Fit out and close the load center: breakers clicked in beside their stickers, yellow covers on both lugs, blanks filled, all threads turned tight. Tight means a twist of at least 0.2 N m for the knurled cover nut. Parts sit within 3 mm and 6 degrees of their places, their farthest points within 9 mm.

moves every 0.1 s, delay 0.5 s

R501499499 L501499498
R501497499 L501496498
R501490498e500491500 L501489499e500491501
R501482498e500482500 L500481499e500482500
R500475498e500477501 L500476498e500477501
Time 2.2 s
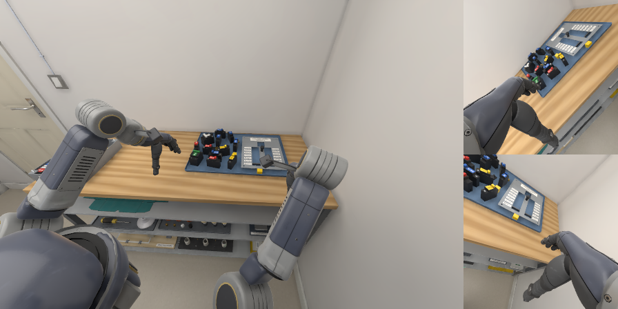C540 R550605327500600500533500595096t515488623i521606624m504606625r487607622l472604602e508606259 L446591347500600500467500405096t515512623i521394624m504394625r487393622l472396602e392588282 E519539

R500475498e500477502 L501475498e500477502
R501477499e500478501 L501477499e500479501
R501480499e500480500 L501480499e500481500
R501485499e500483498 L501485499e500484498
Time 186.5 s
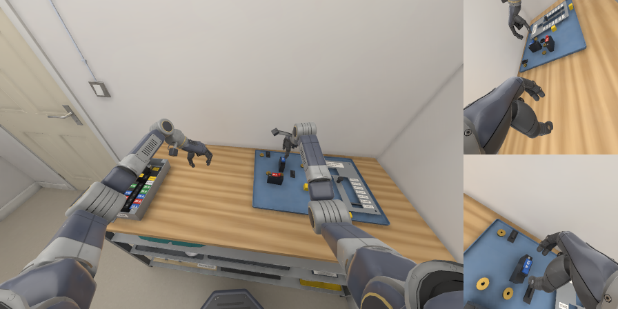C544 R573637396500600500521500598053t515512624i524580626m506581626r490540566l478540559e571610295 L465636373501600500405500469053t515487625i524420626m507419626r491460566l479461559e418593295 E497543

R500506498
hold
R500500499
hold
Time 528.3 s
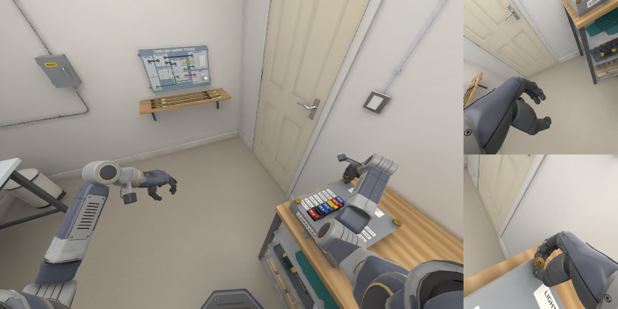C544 R639650361500600500559500580016t513531624i523561625m506563625r490542556l478542551e577621283 L437635331500600500425500433035t515478625i524428625m506428625r490459566l479461559e401619249 E497543

R502499498500512500500
R502499498500515500500
R501499498500514500500
R501499498500509500500t511532486
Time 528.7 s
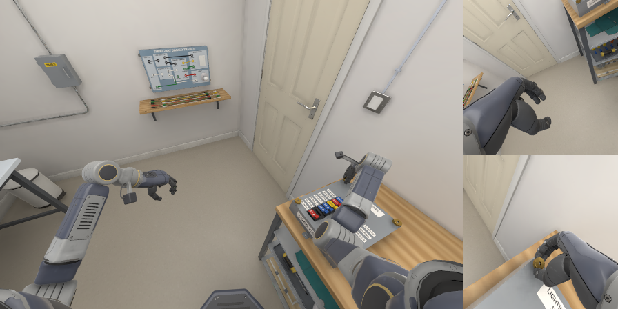C544 R639650361500600500564500577016t512531624i523561625m506563625r490543556l478542551e576621283 L437635331500600500425500433035t515478625i524428625m506428625r490459566l479461559e401619249 E497543

hold
hold
hold
R500499499499506500500t512532486i496484494
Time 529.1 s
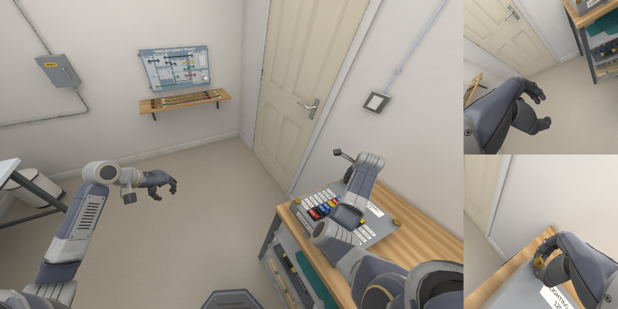C544 R640650361500600500578500563015t511532623i525561625m506562625r490543556l478542551e574621284 L437635331500600500425500433035t515478625i524428625m506428625r490459566l479461559e401619249 E497543

R500499499499512500500
R500499499500514500500
R500499499500513500500
R500499499500509500500t513533485i497483493m499484493
hold
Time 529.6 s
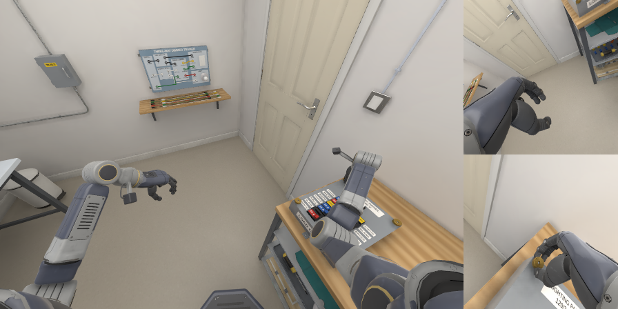C544 R640650361500600500580500560015t512531623i525561625m506562625r490543556l478542551e574620285 L437635331500600500425500433035t515478625i524428625m506428625r490459566l479461559e401619249 E497543

hold
Rt511525490i498487495m499488494
Rt504509498i499496499m500496499
Rt500499500i500501500m500501500
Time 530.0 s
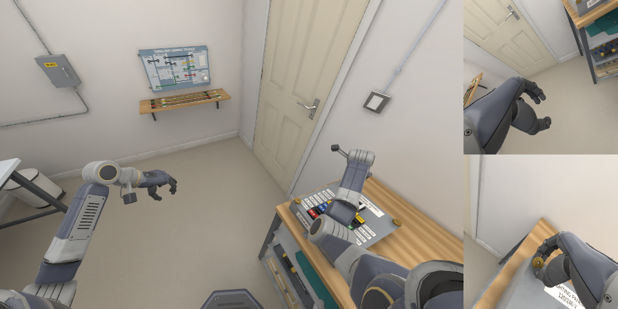C544 R640650361500600500590500544015t511531623i524562625m506562625r490543556l478542551e573619287 L437635331500600500425500433035t515478625i524428625m506428625r490459566l479461559e401619249 E497543

Rt500498500i500502500m500502500
Rt501497500i500504500m500503500
Rt501497500i500504500m500504500
Rt503492500i500508500m500507500r500498504l500498504
Rt503494500i500506500r500499503l500499503
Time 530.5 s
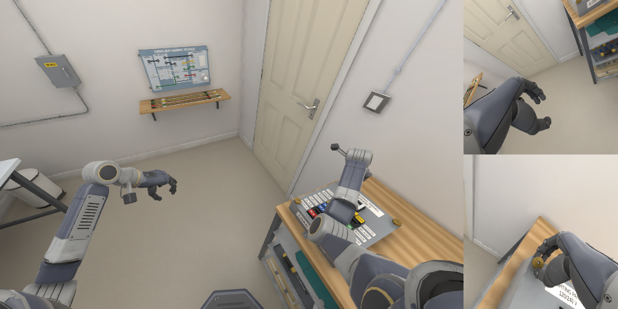C544 R640649361500600500590500543018t511530624i524562625m506563625r490543556l478542551e573619287 L437635331500600500425500433035t515478625i524428625m506428625r490459566l479461559e401619249 E497543

Rr500498507l501498506
Rr500499504l500500503
Rr500500504l500500503
Rt501500501r500500502l500500502
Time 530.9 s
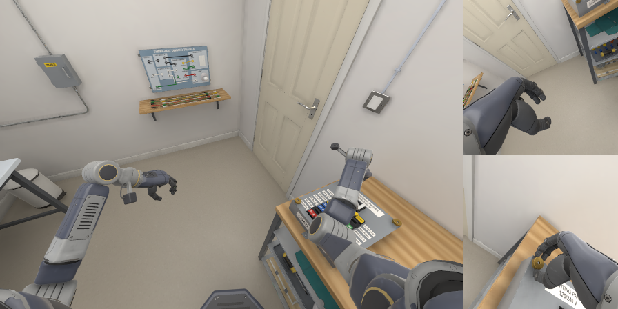C544 R640649361500600500590500543027t512526624i524567625m506567625r490543556l478542551e573619287 L437635331500600500425500433035t515478625i524428625m506428625r490459566l479461559e401619249 E497543

Rr500500502
Rr500500502
Rt501501500r500500502l501500501
Rr500499501
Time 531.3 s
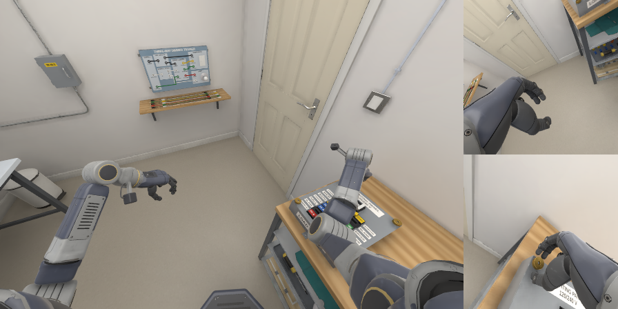C544 R640650361500600500590500543035t514521624i524571625m506571625r490541563l478540557e573619287 L437635331500600500425500433035t515478625i524428625m506428625r490459566l479461559e401619249 E497543

Rr500499501l500499501
Rt500505500i500497500m500496500l500499501
Rt500505500i500496500m500495500
R500499500t500505500
Rt500505500i500496500m500495500
Rt500504500i500496500m500495500
Rt500505500i500496500m500495500
Rt500499500i500496501m500495500
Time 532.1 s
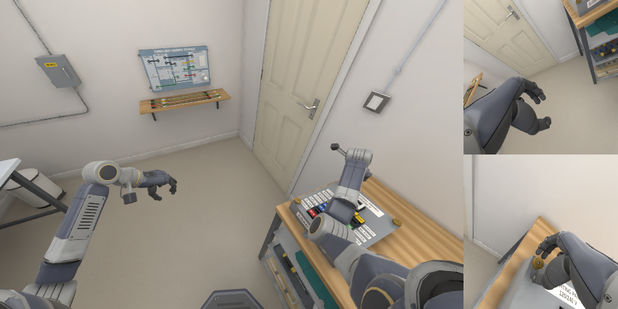C544 R640649361500600500590500543031t515524624i524570625m506569625r490540566l478539559e573619287 L437635331500600500425500433035t515478625i524428625m506428625r490459566l479461559e401619249 E497543

R500500499i500496500m500500499
R500500499500501500500i500495500
R499500498500508500500i500494499
R499500498500515500500t500509498i499497499m500496499
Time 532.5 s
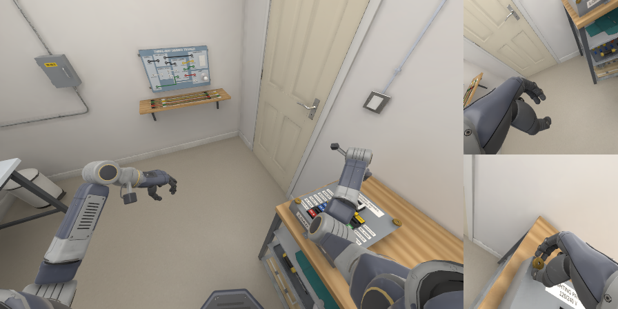C544 R640649362500600500590500543021t515528625i524565625m506564626r490540566l478539560e573619287 L437635331500600500425500433035t515478625i524428625m506428625r490459566l479461559e401619249 E497543

R499500499500519500500t502521494i498491497m500490497r500500497l500501498
R500500499500520500500t503531488i497486494m500485494l501500497
R500500498500520500500t505534486i497483493m499482492r500500497l501501497
R500499498500518500500m499481491r500500497l501501497
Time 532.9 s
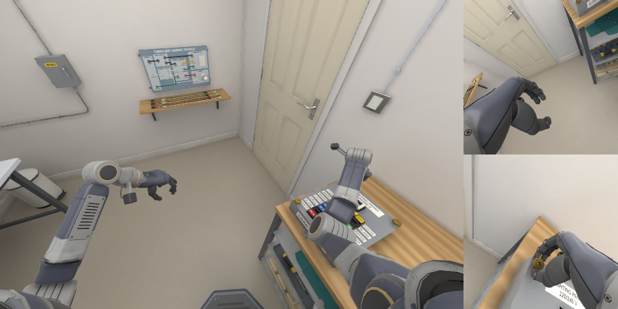C544 R640649361500600500591500541021t515527625i524561626m506564625r490540566l478539560e572618288 L437635331500600500425500433035t515478625i524428625m506428625r490459566l479461559e401619249 E497543

R500499498500511500500r500500497
Rt509532486l500500498
Rr500500497l500500498
hold
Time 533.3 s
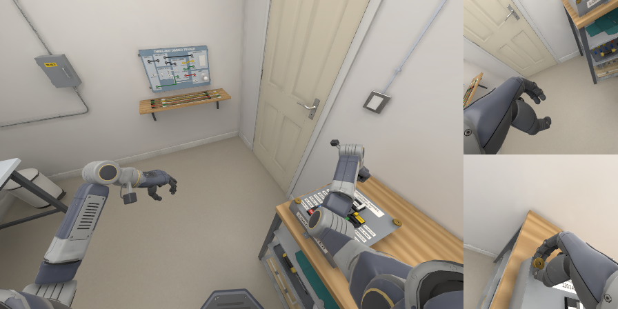C544 R640650362500600500599500514016t513531624i524559625m507563625r490540564l479539557e573614292 L437635331500600500425500433035t515478625i524428625m506428625r490459566l479461559e401619249 E497543

R500499498500502500500t510532486r500501497l500501498
R500499498500508500500
R500499498500514500500
R500499498500511500500t511532486r500501499l500501498
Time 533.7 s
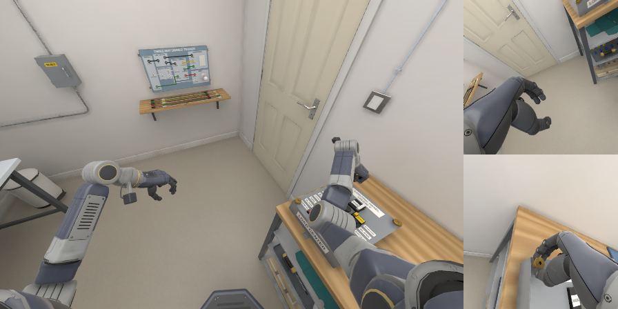C544 R640650361500600500600500500014t511532624i526559625m507563625r490540560l479540554e573612294 L437635330500600500425500433035t515478625i524428625m506428625r490459566l479461559e401619248 E497543

hold
Rt513532486m498480491r499501499
hold
R500499498500500500500t514532485r499501499
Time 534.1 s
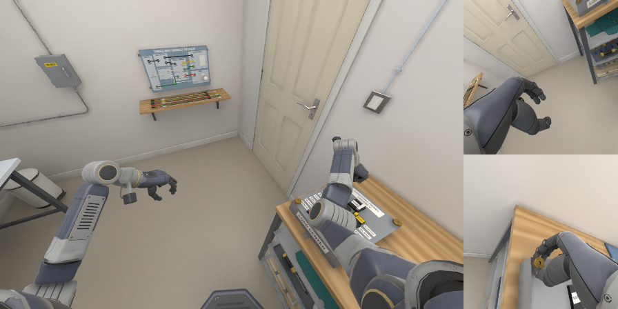C544 R640650361500600500599500490014t510532624i526558625m507563625r490541557l478541552e573610296 L437635330500600500425500433035t515478625i524428625m506428625r490459566l479461559e401619248 E497543

hold
Rt515532485i495484493m502483491r500501499
hold
R500499499500500500500
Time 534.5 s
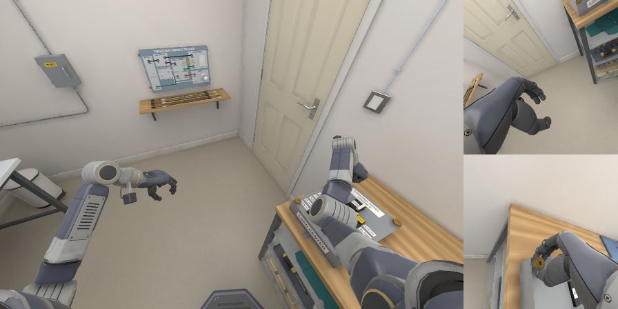C544 R639650361500600500599500487013t510532624i526558625m503562625r490542556l478542551e574609296 L437635330500600500425500433035t515478625i524428625m506428625r490459566l479461559e401619248 E497543

hold
hold
hold
Rt512531486
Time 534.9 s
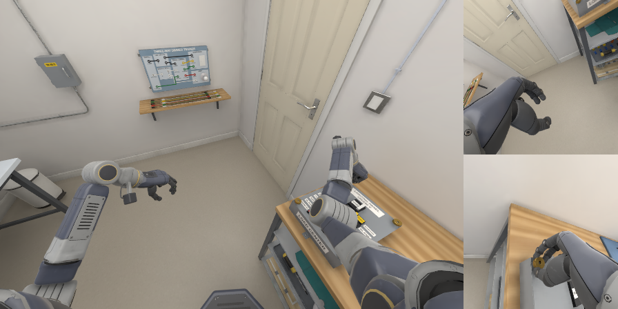C544 R639650362501600500599499487013t513532624i526559625m503561625r490543556l478542551e574609296 L437635330500600500425500433035t515478625i524428625m506428625r490459566l479461559e401619248 E497543

Rt506516495i497492497m501492496
Rt500499500i500501500m500500501
Rt500498500i500502500m500501500
Rt501497500i500503500m500502500
Rt501497500i500503500m500504500
Rt502492500i500510500m500509500r500499502l500499502
Rt502491500i499512500m502510500r500499504l500499503
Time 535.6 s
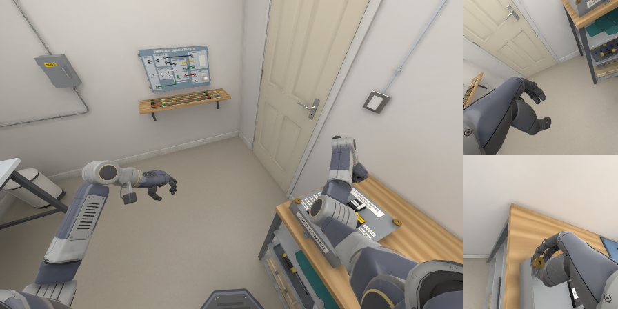C544 R639650362501600500599499488015t512531624i526559625m503562625r490543556l478542551e574609296 L437635331500600500425500433035t515478625i524428625m506428625r490459566l479461559e401619249 E497543

Rt502494500i498509500m503506500r500497505l501498506
Ri498503500r500499506l500499504
hold
Rr500501504l500500502
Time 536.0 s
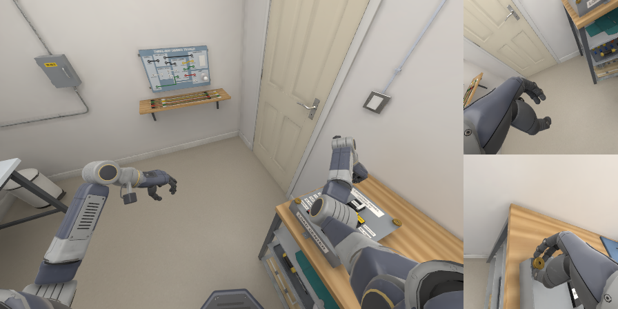C544 R639650362501600500599499487024t513527624i526564625m503566625r490543556l478542551e574609296 L437635331500600500425500433035t515478625i524428625m506428625r490459566l479461559e401619249 E497543

Rr500500502
Rr500500502
Rl501500501
Rl501500501
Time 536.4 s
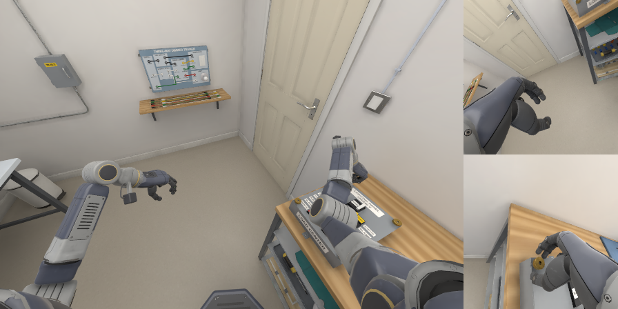C544 R639650362501600500599499487037t515520624i524573625m506573625r490540563l478540556e574609296 L437635331500600500425500433035t515478625i524428625m506428625r490459566l479461559e401619249 E497543

hold
Rl500499501
R500500498500487500500r500499501
R500500498500466501500
R500500497500452501500
R500499497500448500500
R500499498501447500500t500501501
R500500499501447500500
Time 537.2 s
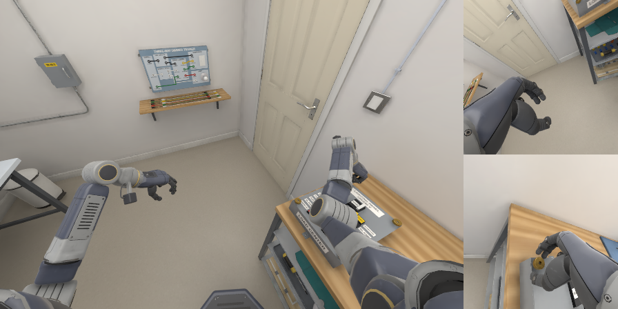C544 R639650362500600500599500490037t515520624i524572625m506573625r490541566l479539559e573611295 L437635331500600500425500433035t515478625i524428625m506428625r490459566l479461559e401619249 E497543

R500500499501447500500
R500500499500447500500t499500500
R501500498501460500500
R501499498501482500500
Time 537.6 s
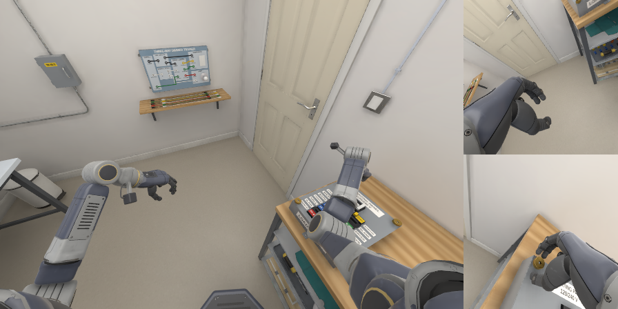C544 R639650361500600499583501556037t515521624i524572625m506573625r490540566l478539559e574620285 L437635331500600500425500433035t515478625i524428625m506428625r490459566l479461559e401619249 E497543

Rt499499500
hold
Rt500501500m501499500
Rt500505500i500496500m501495500
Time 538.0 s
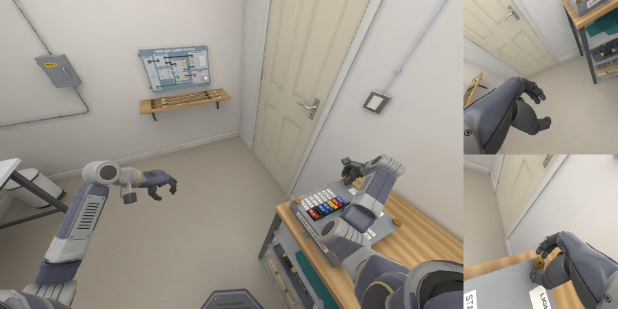C544 R639649361501600499521501598036t515522625i524572625m506573625r490540566l478539559e584617284 L437635331500600500425500433035t515478625i524428625m506428625r490459566l479461559e401619249 E497543

Rm500495500
Rt500505500i500496500m500495500
Rt500505500i500496500m500495500
Rt500505500i500496500m500495500
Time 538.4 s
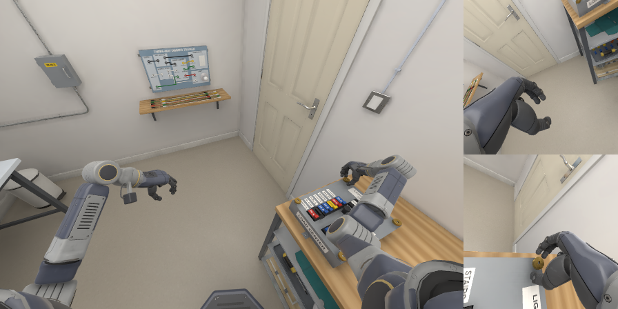C544 R639649361501600500513500599036t515521625i524572625m506572625r490540566l478539559e584616284 L437635331500600500425500433035t515478625i524428625m506428625r490459566l479461559e401619249 E497543

Rt500505500i500496500m500495500
Rt500505500i500496501m500499500
Rt500500499i500496500
Rt500503499i499500500m500498499
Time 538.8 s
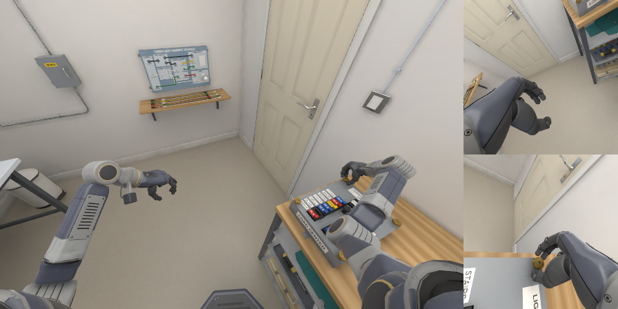C544 R639649361500600500513500599026t515526625i524568625m506567625r490540566l478539559e584616284 L437635331500600500425500433035t515478625i524428625m506428625r490459566l479461559e401619249 E497543

Rt501516495i499494497m499491496r500501498l501500499
Rt503528490i498488496m499486494r500500497l501500497
hold
Rr500500497
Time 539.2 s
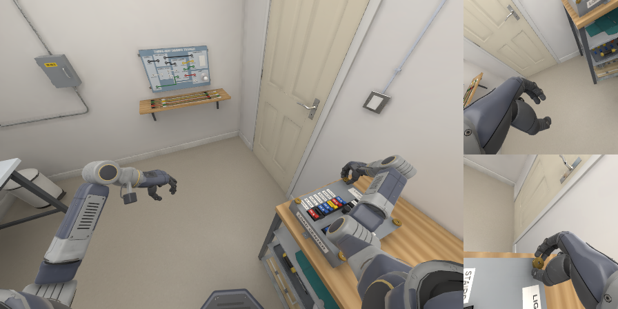C544 R639649361501600500513500599020t515529625i524564626m506564626r490540566l478539559e584616284 L437635331500600500425500433035t515478625i524428625m506428625r490459566l479461559e401619249 E497543

Ri498488496m500487495r500500497l501501498
Rl501501498
Rr500500497l501501498
Rl500500498
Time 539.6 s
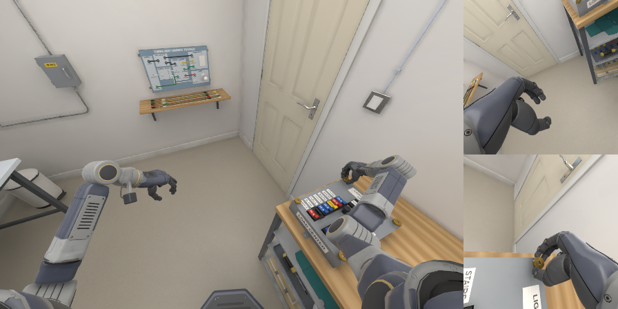C544 R639649361500600500513500599017t514531624i524563625m506563625r490540564l479539557e584616284 L437635331500600500425500433035t515478625i524428625m506428625r490459566l479461559e401619249 E497543

R499500500
R499500500500504500500r500501497l500500498
R499500499500512500500t504528489m499487494l500501498
R499500499500518500500t505531487i497486495m499485493
R499499500500519500500t506534485i497485494m499483492r500501498
R500499500500519500500t508534485i497485494l500501499
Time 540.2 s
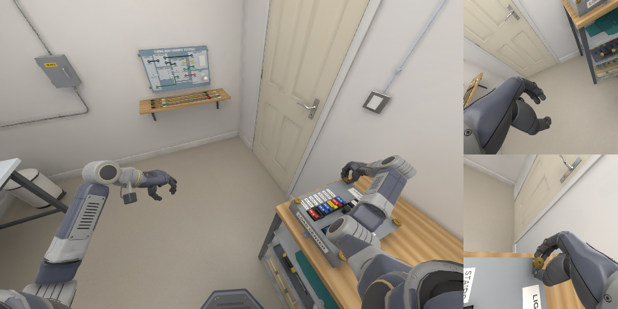C544 R639649361500600500513500599017t514531624i524563625m507563625r490540560l479540554e584616284 L437635331500600500425500433035t515478625i524428625m506428625r490459566l479461559e401619249 E497543

R500499499500520500500t510534485r499501499
R500499499500520500500t512535485r499502499
R501499499500520500500t515535484m497482491
R501499499500515500500
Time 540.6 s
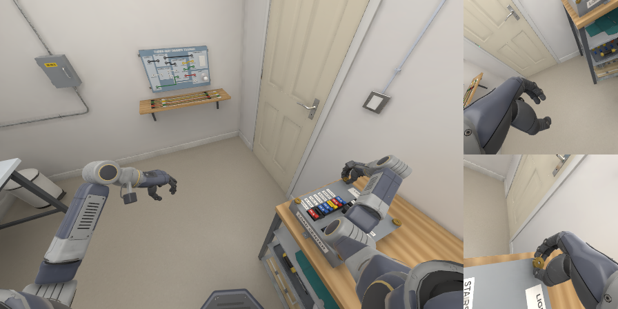C544 R639650361500600500531500595016t511531624i524562625m507563625r490541557l479541552e580619283 L437635331500600500425500433035t515478625i524428625m506428625r490459566l479461559e401619249 E497543

hold
Rt513535484i498489496m500480491
hold
hold
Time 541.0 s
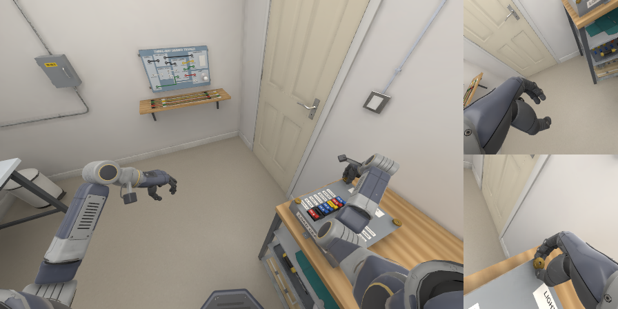C544 R639650361500600500557500582015t507532624i524560624m508564625r490542556l478542551e576620284 L437635331500600500425500433035t515478625i524428625m506428625r490459566l479461559e401619249 E497543

R502499498500506500500
R502499497500513500500
R503500497500518500500
R503500497500520500500t509534484i497490496m496478490
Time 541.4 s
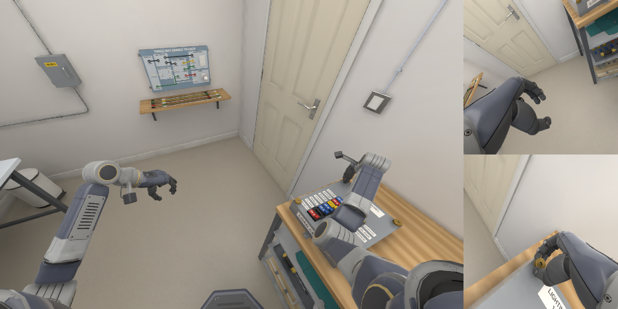C544 R639649362500600500564500577015t515532624i524559624m507564626r490543556l478542551e576621284 L437635331500600500425500433035t515478625i524428625m506428625r490459566l479461559e401619249 E497543

R503500496500516500500
hold
Rt514534484m498477489
hold
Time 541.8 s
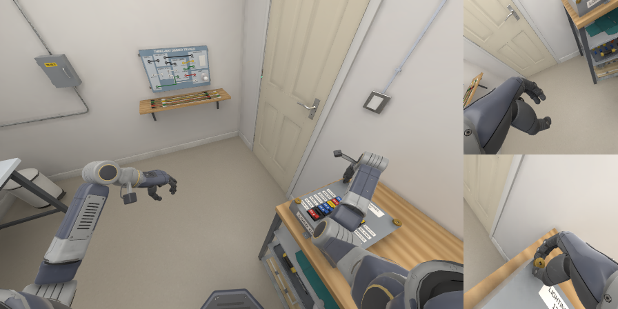C544 R639649361500600500573500569015t514532624i524559624m509565626r490543556l478542551e574620284 L437635331500600500425500433035t515478625i524428625m506428625r490459566l479461559e401619248 E497543

Rt514534484m501480490
R504499496500505500500
R504499496500510500500
R503499497499513500500i497486494
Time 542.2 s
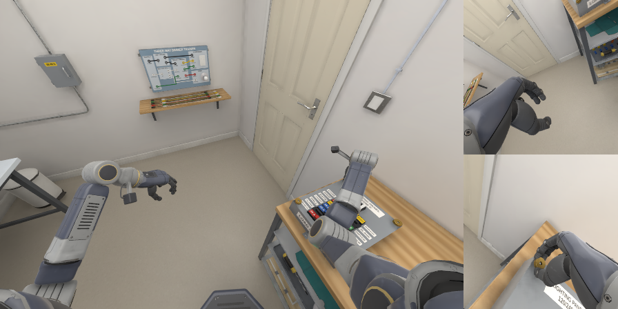C544 R639649361500600500583499556015t511532624i524559624m505564626r490543556l478542551e573620285 L437635330500600500425500433035t515478625i524428625m506428625r490459566l479461559e401619248 E497543

R502499498500514500500
R501499499500511500500
hold
hold
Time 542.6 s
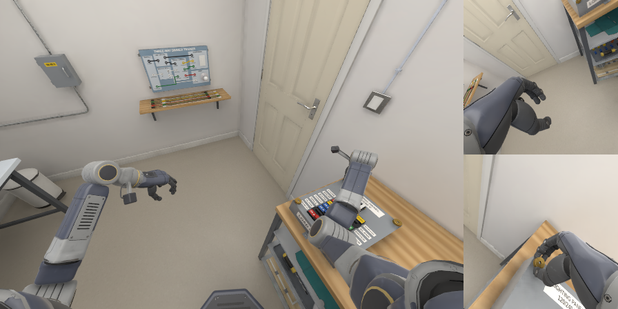C544 R639649361501600501585499552016t514532624i525562625m507563626r490543556l478542551e573620286 L437635330500600500425500433035t515478625i524428625m506428625r490459566l479461559e401619248 E497543

hold
R500499500500506500500
R500499501500512500500
R500499502500514500500
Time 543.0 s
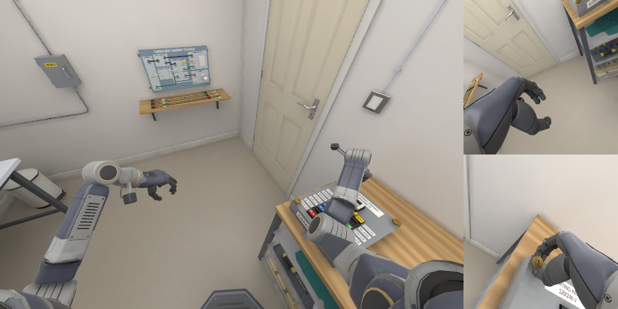C544 R640650361501600500593500538016t515531624i525563625m508562625r490543556l478542551e572619288 L437635331500600500425500433035t515478625i524428625m506428625r490459566l479461559e401619249 E497543

R500499501500513500500
R500499501501508500500t514535484
hold
R500499500
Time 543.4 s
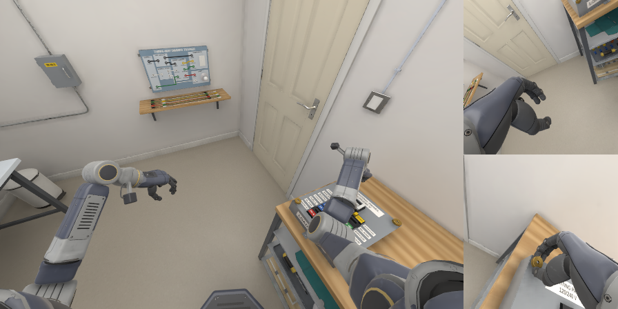C544 R640650361501600500595500532016t515531624i525563625m508562625r490543556l478542551e572618289 L437635331500600500425500433035t515478625i524428625m506428625r490459566l479461559e401619249 E497543

R500499500500501500500t516535483
hold
R500499501500502501500
R500499501500508501500t517536483
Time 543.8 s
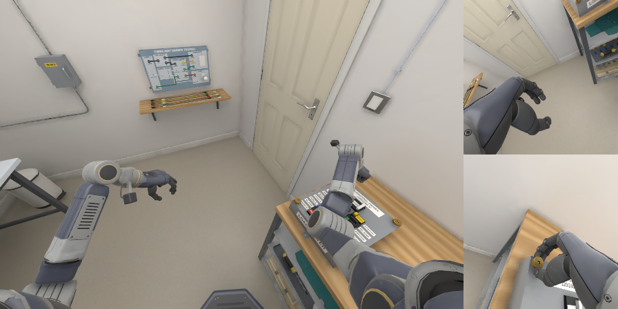C544 R640650361501600500598499519016t511531624i525562624m508562625r490543556l478542551e572616291 L437635331500600500425500433035t515478625i524428625m506428625r490459566l479461559e401619249 E497543

R500499501500515500500
R500499502500519500500
R500499501501519500500t518536483m496481491
R500499499500512500500t509534483i497486495m496480490
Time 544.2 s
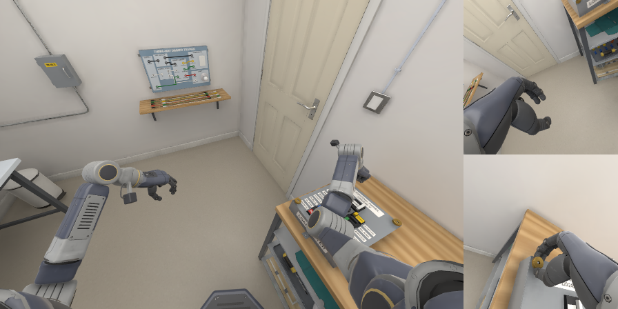C544 R640650361500600500598500518016t512531624i525562624m509562625r490543556l478542551e572616291 L437635331500600500425500433035t515478625i524428625m506428625r490459566l479461559e401619249 E497543

Rt491524488m498482492
Rt489510496i498490497
R494498499m502491496
Rt491511495i499488496m501489495
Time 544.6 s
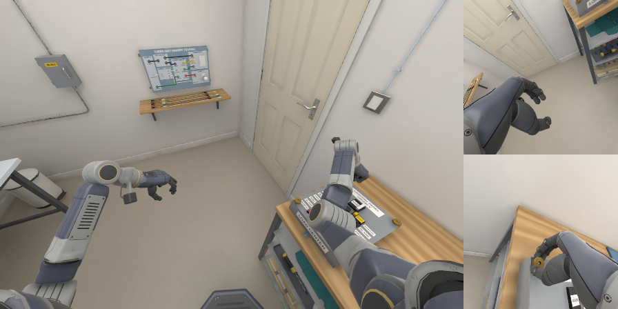C544 R640649362501600500600499494004t529541621i524558623m507562625r490543556l478542551e573610295 L437635331500600500425500433035t515478625i524428625m506428625r490459566l479461559e401619249 E497543

Rt491512494i499486495m500488495
hold
Rt490513493i498485495m499487494
R498498499500500500500
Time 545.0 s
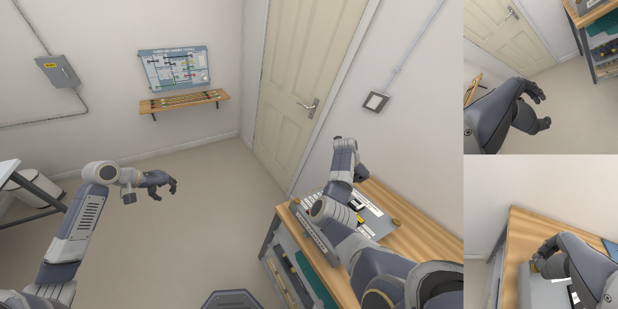C544 R640650361501600500599499489000t529555616i522557623m505554623r490543556l478542551e573609296 L436635331500600500425500433035t515478625i524428625m506428625r490459566l479461559e400619249 E497543

Ri498485494
Rt491515492i498485494m500488494
Ri498485494
hold
R495498502t492514493
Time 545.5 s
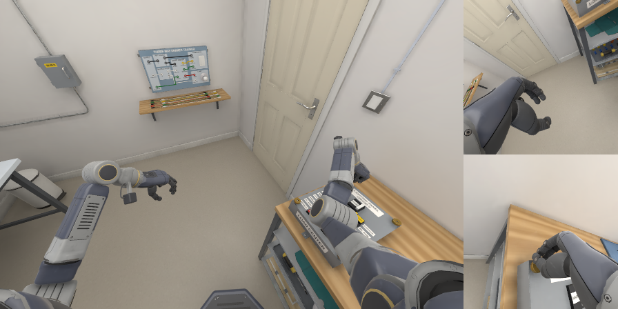C544 R641649361501600500599499489000t529554617i523557624m505553623r490543556l478542551e573609296 L436635331500600500425500433035t515478625i524428625m506428625r490459566l479461559e400619249 E497543

Rt489501499i500494497m498498497r500498502l500499501
R495497502501499501500t489480505i501507500m499512501r500499503l501498505
R495495502501498502500t487468507i501514501m500520502r500499506l501498508
R495493501501496501500i501513501m501521502r500499505
